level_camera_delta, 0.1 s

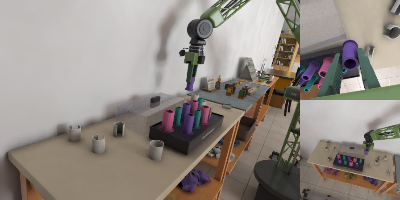R 215 170 934, 0 100 0, 60 0 80, 30. Base. Camera 332, 3 29 96, 99 -11 0

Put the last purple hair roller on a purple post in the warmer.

R526496445500500500494 B500500500
